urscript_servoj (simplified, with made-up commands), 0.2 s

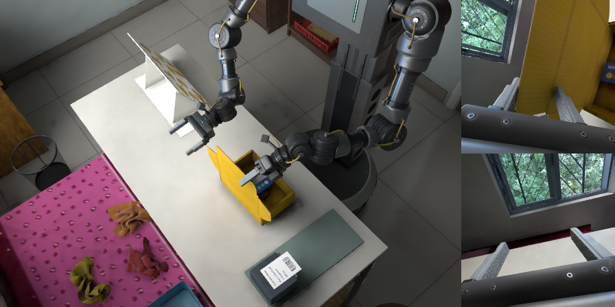R joints 39 19 -101 59 62 -40 62, 667 -224 185, 98 -14 -14, -14 -99 1, 110. L joints 19 12 -24 95 -20 -49 -52, 643 112 260, 76 -33 -56, -57 5 -82, 60. Torso joints 939. Base. Camera 1098 642 1522, -33 -43 -84, -72 69 -7
right: servoj([0.6813, 0.3247, -1.7564, 1.0229, 1.0861, -0.6951, 1.0827])
right: rq_move(1)
left: servoj([0.3276, 0.2021, -0.4103, 1.6632, -0.3432, -0.8484, -0.9051])
left: rq_move(117)
set_torso([0.939])
set_base([0.000, 0.000, 0.0000])

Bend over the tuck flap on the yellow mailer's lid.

right: servoj([0.6813, 0.3240, -1.7549, 1.0185, 1.0809, -0.6936, 1.0873])
left: servoj([0.2504, 0.2298, -0.4915, 1.6684, -0.0873, -0.6305, -1.0841])
set_base([0.000, 0.000, 0.0005])
